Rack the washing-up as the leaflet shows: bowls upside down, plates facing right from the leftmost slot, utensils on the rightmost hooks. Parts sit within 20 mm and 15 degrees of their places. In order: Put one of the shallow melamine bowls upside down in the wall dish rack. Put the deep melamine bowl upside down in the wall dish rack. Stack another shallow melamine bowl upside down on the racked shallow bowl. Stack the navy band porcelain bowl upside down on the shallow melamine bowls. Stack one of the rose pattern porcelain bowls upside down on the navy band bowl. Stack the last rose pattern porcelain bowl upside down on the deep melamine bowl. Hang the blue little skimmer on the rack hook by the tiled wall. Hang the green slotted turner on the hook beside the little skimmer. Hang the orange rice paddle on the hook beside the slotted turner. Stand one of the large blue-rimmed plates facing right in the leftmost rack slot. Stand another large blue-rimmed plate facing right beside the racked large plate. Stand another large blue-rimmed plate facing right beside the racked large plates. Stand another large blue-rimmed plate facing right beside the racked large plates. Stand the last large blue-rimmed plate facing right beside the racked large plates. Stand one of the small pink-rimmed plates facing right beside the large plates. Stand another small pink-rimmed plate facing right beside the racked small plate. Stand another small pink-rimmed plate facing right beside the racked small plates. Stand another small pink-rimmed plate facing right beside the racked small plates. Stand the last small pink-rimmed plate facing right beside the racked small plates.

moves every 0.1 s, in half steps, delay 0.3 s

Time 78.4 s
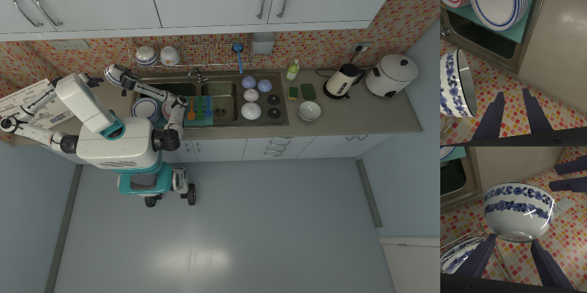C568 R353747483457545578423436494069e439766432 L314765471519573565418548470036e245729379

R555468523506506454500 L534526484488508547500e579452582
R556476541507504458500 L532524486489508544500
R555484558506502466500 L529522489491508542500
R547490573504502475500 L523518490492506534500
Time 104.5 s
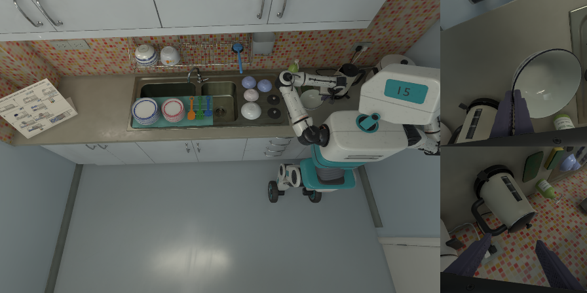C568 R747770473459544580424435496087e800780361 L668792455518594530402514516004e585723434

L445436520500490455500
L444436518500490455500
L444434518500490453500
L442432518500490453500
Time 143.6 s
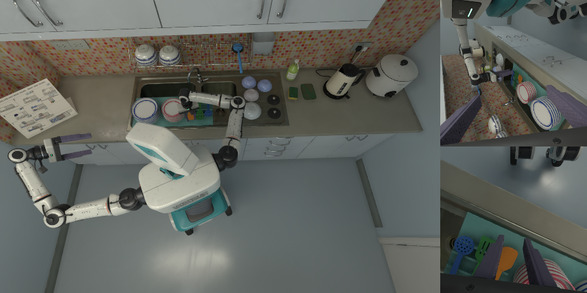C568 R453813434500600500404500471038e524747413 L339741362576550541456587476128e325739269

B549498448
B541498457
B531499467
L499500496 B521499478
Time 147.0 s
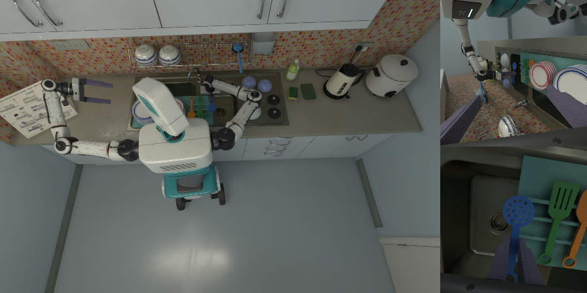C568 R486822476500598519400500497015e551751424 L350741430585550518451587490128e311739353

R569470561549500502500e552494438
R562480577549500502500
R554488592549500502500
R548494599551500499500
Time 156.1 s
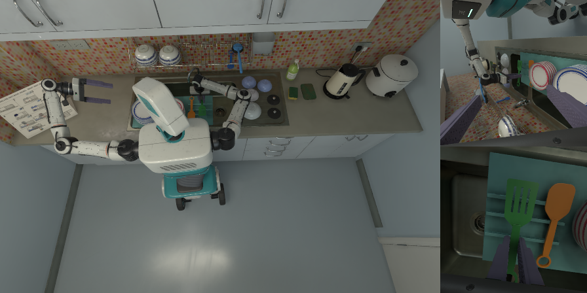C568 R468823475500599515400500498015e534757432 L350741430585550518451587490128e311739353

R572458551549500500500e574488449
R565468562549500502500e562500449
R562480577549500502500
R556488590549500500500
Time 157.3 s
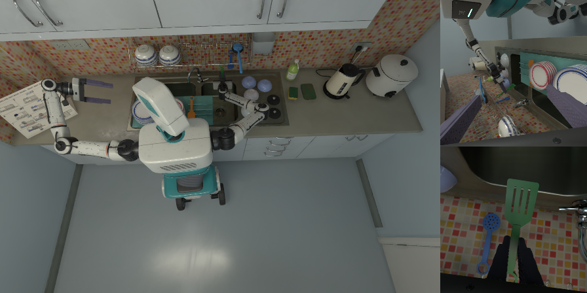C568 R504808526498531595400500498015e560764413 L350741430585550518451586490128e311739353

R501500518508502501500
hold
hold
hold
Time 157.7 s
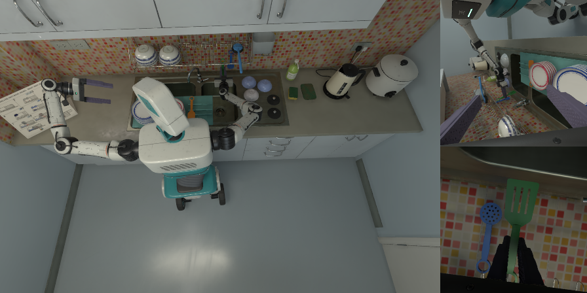C568 R505808538497513599400500497015e552773416 L350741430585550518451586490128e311739353

R500498514502500500500
R499494529
R498488535502500502500
R500482536502500502500
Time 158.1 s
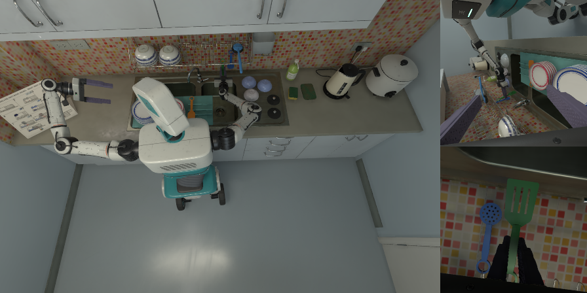C568 R505808538498513599400500498015e551774416 L350741430585550518451586490128e311739353

R499476529
R499470520502500500500
R501472518
R499480520502500500500
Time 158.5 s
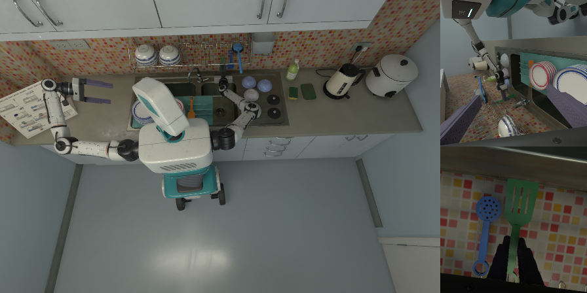C568 R505805546498511599400500498015e547774420 L350741430585550518451586490128e311739353

R500488524e484492513
R498496527502500502500e478496514
R498504525504500501500e474504513
R499510520506500499500e471512509
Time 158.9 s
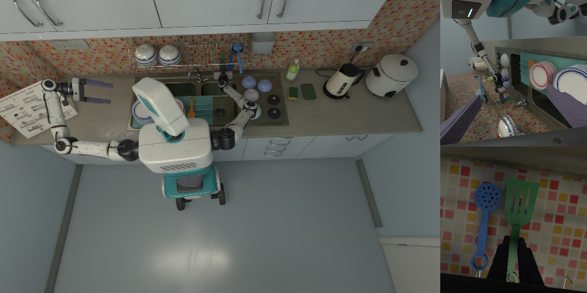C568 R505799551498509600400500498015e544772422 L350741430585550518451586490128e311739353

R501512516506500499500
R500516510506500501521
R499516504506500501500
R500512500
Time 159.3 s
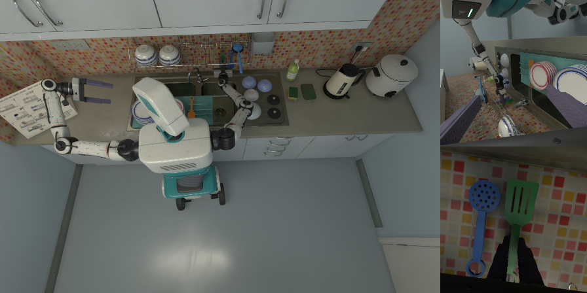C568 R504801556497506600400500497015e539773425 L350741430585550518451586490128e311739353

R500506500502500500500
hold
hold
hold
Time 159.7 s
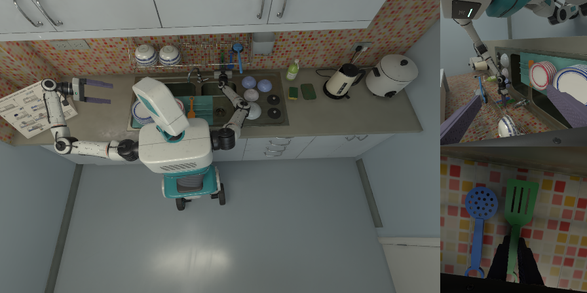C568 R504803557497502600400499497019e535776425 L350741430585550518451586490128e311739353

hold
hold
hold
R500500490
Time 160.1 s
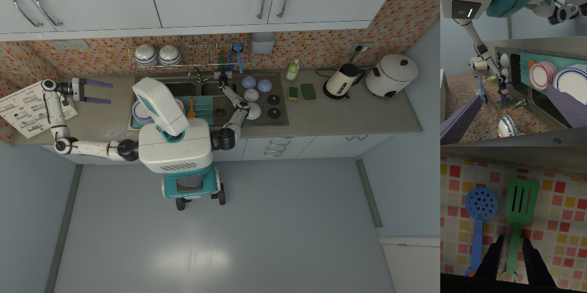C568 R504804557497502600400500497036e534776425 L350741430585550518451586490128e311739353

R500500478
R503500461
R503500445496500501500
R502500427490500500500
R501502413482500499500e575472465
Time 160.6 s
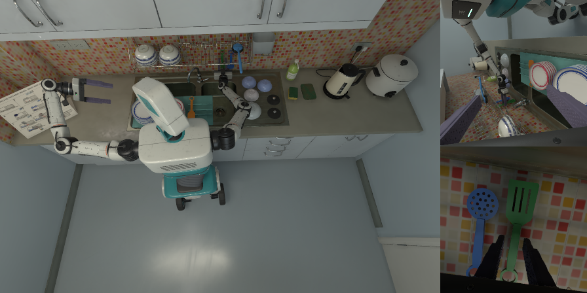C568 R504804555498502600400500498036e537776423 L350741430585550518451586490128e311739353

R501508402469500499500e577454464
R500510396461500499500e568446468
R493510398457500499500e552446475
R481514402455500500500e534452486
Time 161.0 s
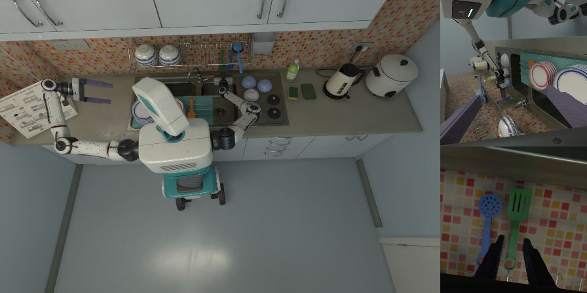C568 R505804539498510599400500498036e551774416 L350741430585550518451587490128e311739353

R460514411453500500500
R440514421451500498500
R423514430451500498500
R412512436451500498500
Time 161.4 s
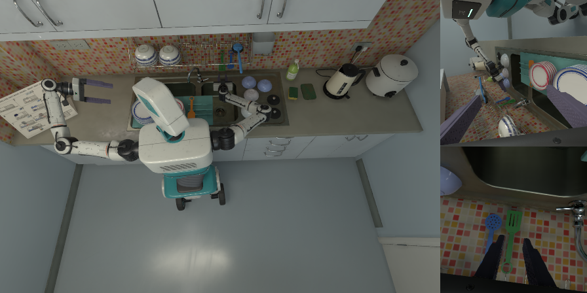C568 R503806516498540592400499498036e563763410 L350741430585550518451587490128e311739353

R408512437449500499500e430478563
R408510435449500501500
R410508434451500500500
R410508434451500498500
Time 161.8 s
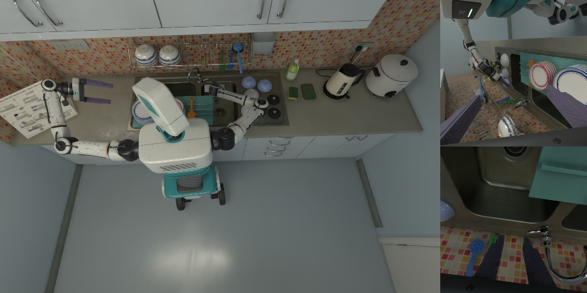C568 R488809500499570571400500498036e556758419 L350741430585550518451586490128e311739353

R410506434451500498500
R412504434453500500500
R420504439457500499500e415494523
R432502447464500500500e422492517
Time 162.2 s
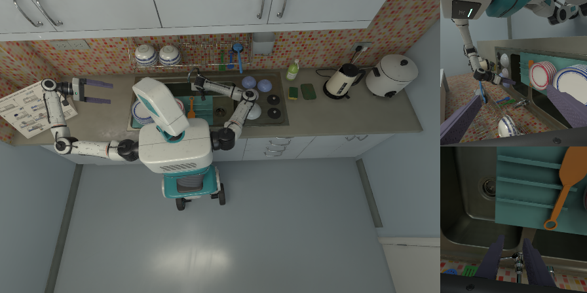C568 R468812485499592540400500498036e538755431 L350741430585550518451586490128e311739353

R451502464474500500500
R470502479484500501500
R486500490492500499500
hold
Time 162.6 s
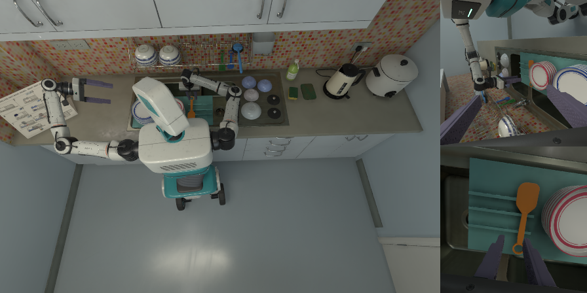C568 R450812471500600508400500498036e518754436 L350741430585550518451586490128e311739353

hold
hold
hold
R501520504
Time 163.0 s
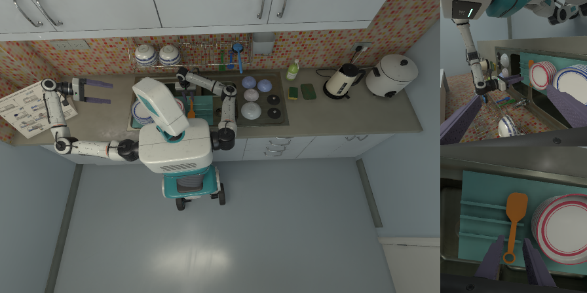C568 R446812468501600500400501498036e513754437 L350741430585550518451586490128e311739353

R501542506
R502568510
R502586512500498502500
R501582508
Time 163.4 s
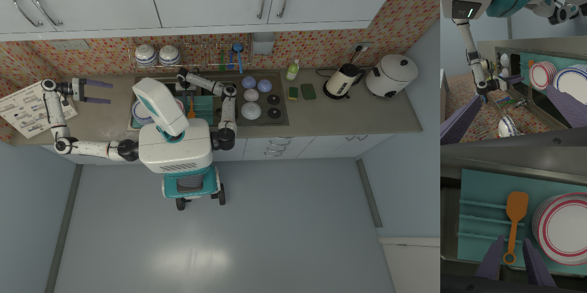C568 R446816469500600500400500498036e513755437 L350741430585550518451586490128e311739353

R501564504502500500464
R500544502
R500526500
R500510500
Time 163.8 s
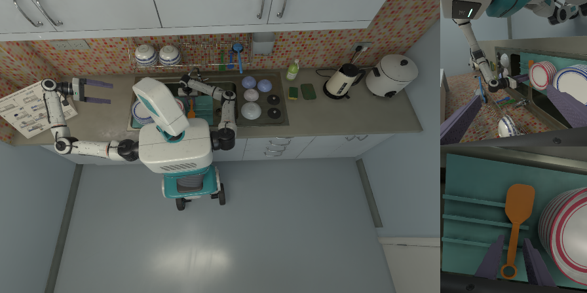C568 R446833471500600500400500498036e512763435 L350741430585550518451586490128e311739353

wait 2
R500498500
R500488500
R503468504e509480505
R509452507504500501500e517472507
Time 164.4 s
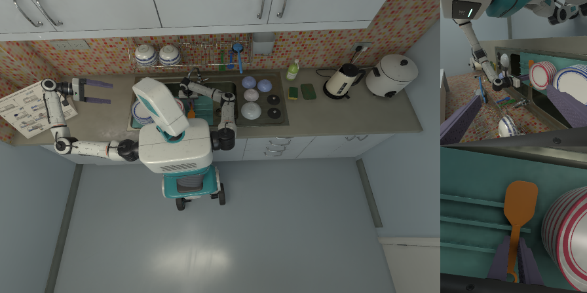C568 R446837471500600501400500498015e512766434 L350741430585550518451586490128e311739353

R524446512514500500500
R538446520524500500500
R556448529535500500500
R569450535543500501500
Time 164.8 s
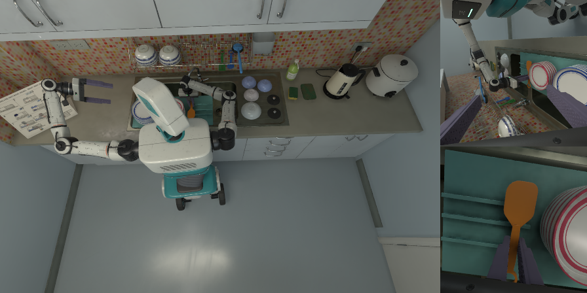C568 R447831472500600502400500498015e514763435 L350741430585550518451586490128e311740353

R574452538545500500500
R574452542547500502500
R572458551547500502500
R565468562549500500500e567496464
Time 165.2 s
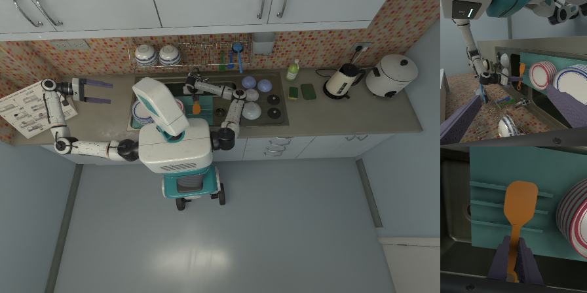C568 R457820477499597524400500498015e530758433 L350741430585550518451587490128e311739353

R560480577549502500500e549500469
R554488590549502502500
R546494600549500502500
R536498605549500500500
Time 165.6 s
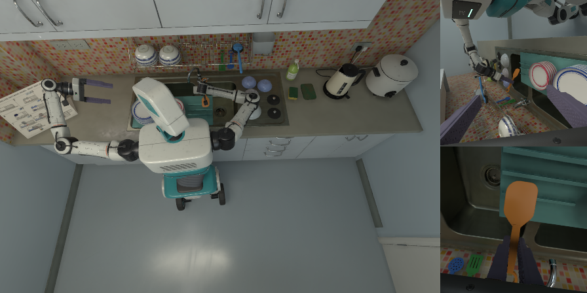C568 R475810489498579561400500497015e548756425 L350741430585550518451587490128e311739353

R527500609551500499500
R519498608549500502500e474544502
R513498599545500502500e463542508
R509500586539500501500e457542509
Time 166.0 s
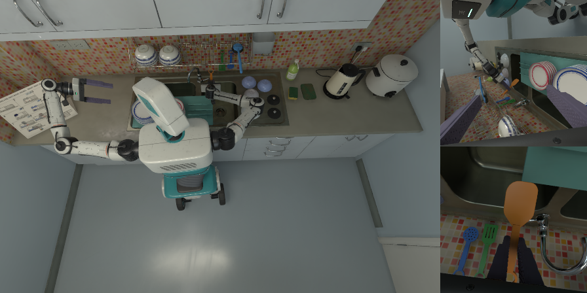C568 R485808511498552586400500498015e553762420 L350741430585550518451586490128e311739353

R506502560528500499500e463534506
R502502536516500499500e472522505
R501500518508500501500e486510502
hold
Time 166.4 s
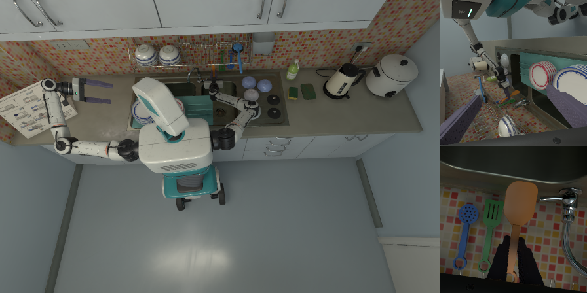C568 R488808533498520598400500498015e545771422 L350741430585550518451586490128e311739353

hold
hold
hold
R498498514
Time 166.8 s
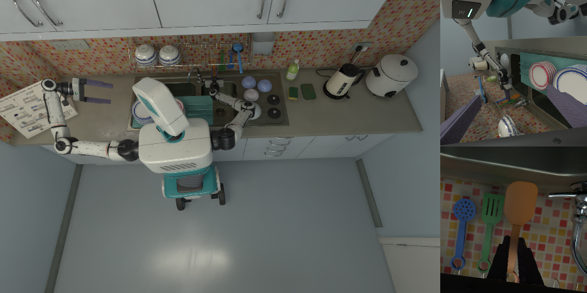C568 R489808538497512599400500497015e542774422 L350741430585550518451586490128e311739353

R498494527502500502500
R500488533504500501500
R500482535
R499474529502500500500
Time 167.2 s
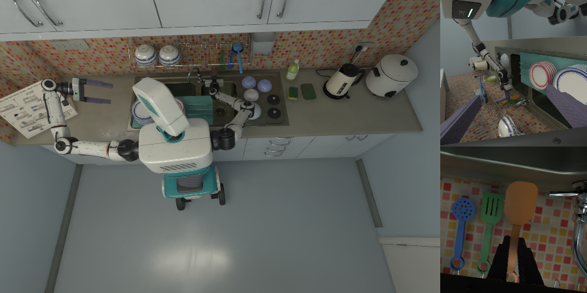C568 R489807540497512599400500497015e541774423 L350741430585550518451586490128e311739353

R499470520502500500500
R501472518
R501480518502500502500
R500490522e484492511
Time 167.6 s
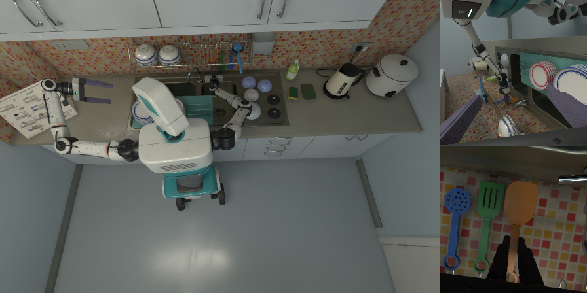C568 R489804546497510600400500497015e537773425 L350741430585550518451586490128e311739353

R498498527502500500500
R498504525504500499500
R499510520506500499500
R500514514506500501500
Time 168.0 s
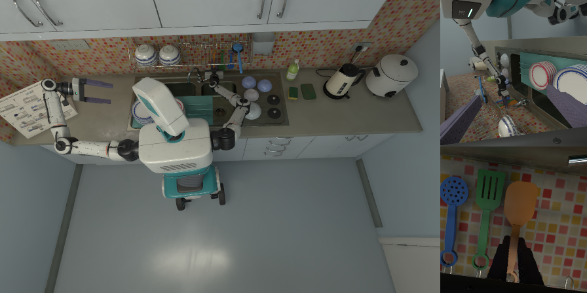C568 R489799552497508600400499497015e535771427 L350741430585550518451586490128e311739353

R500516510506500501521
R499514506506500499500
R498510500
R500506498
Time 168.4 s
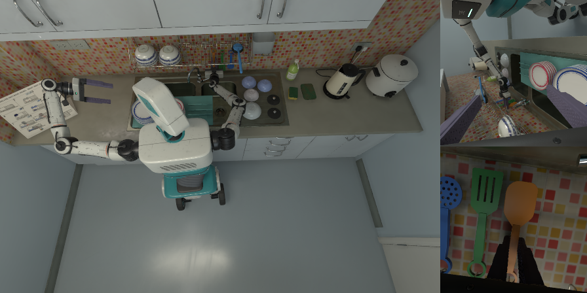C568 R489802556497504600400499497015e528773428 L350741430585550518451586490128e311739353

R500502500
hold
hold
hold
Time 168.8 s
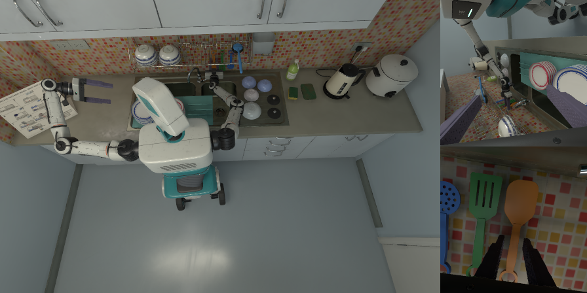C568 R488803556497502600400500497036e526775428 L350741430585550518451586490128e311739353

hold
R500500490
R502500477
R503500461
R503500445498500500500
R502504427490500500500e567490476
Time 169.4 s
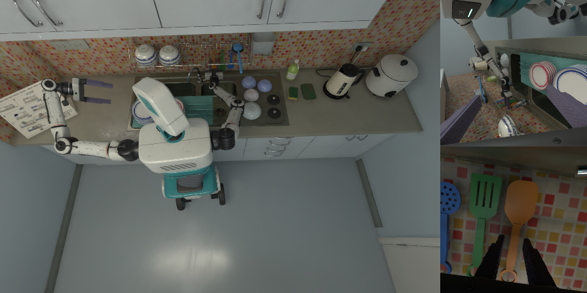C568 R488804554497502600400500497036e527775428 L350741430585550518451586490128e311739353

R503504412480500499500e573478475
R503506400469500499500e573468475
R500510394464500500500e565462477
R488510395463496498500e552462481
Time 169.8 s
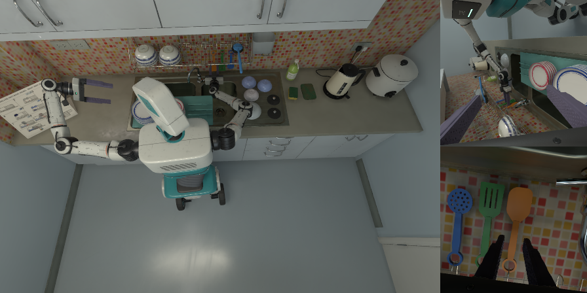C568 R489804540498508600400500498036e538775424 L350741430585550518451587490128e311739353

R471506400465490496486
R444502408473482497500
R417496419481476497500
R396494427489470496500e488490514
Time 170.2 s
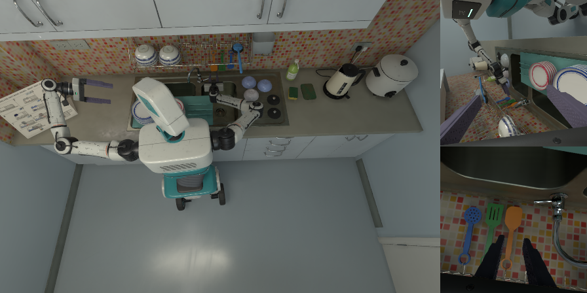C568 R487805517496533594400500495036e553767418 L350741430585550518451587490128e311739353

R381490431493464495500e475490522
R375488432495462497500e470492525
R377488432495462497500e464492528
R379488432495462497500e460494529
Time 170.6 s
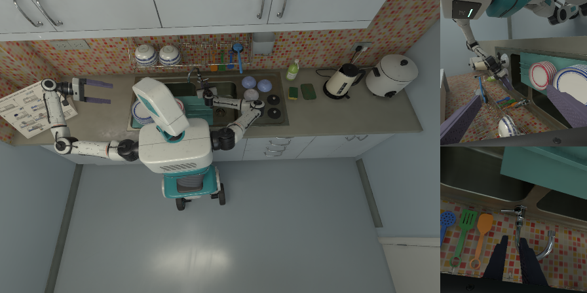C568 R468804499479545587403501475022e554764419 L350741430585550518451586490128e311739353

R378488430495460497500e454496528
R378488430497460496500e448492529
R378486430498462498500e441484533
R380488429496462499500e436482531
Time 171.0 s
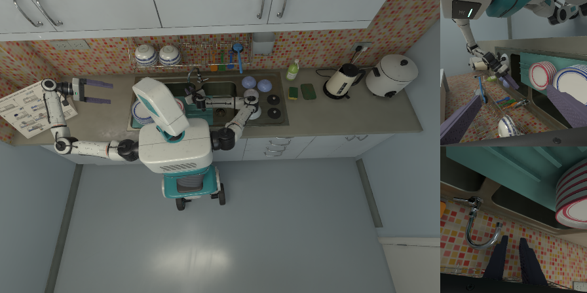C568 R440802484456549575414503448022e546763425 L350741430585550518451586490128e311739353

R382488427495462497500e432482528
R382486427495462497500e423478525
R382486427495462497500e419474522
R384488427495462497500e418470518
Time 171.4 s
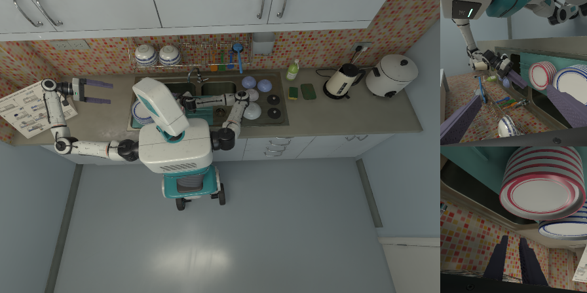C568 R413799468437551558433503425022e533760432 L350741430585550518451586490128e311740353

R384488427496462499500e415466513
R388490428498462498500
R395494433497464496500
R417510443497472496500
